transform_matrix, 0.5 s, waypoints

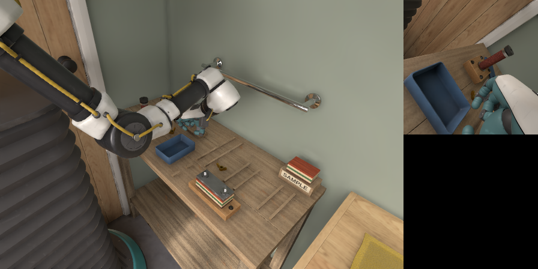R 479 -228 86, 18 12 -98, -16 98 9, 15, tips 17 26 106, 17 68 107, 6 43 75, -10 41 66, -21 39 60. Base. Camera -67 -632 572, 68 44 -59, 57 -82 4
matrix: -0.971 -0.164 0.177 0.479 -0.145 0.983 0.115 -0.228 -0.193 0.086 -0.977 0.086; gripper: 0.015; thumb: 0.017 0.026 0.106; index: 0.017 0.068 0.107; middle: 0.006 0.043 0.075; ring: -0.010 0.041 0.066; little: -0.021 0.039 0.060
base: 0.000 0.000 0.000

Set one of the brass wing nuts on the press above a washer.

matrix: -0.815 -0.432 0.387 0.525 -0.374 0.902 0.217 -0.097 -0.442 0.032 -0.896 0.036; ring: -0.010 0.041 0.065; little: -0.021 0.039 0.059
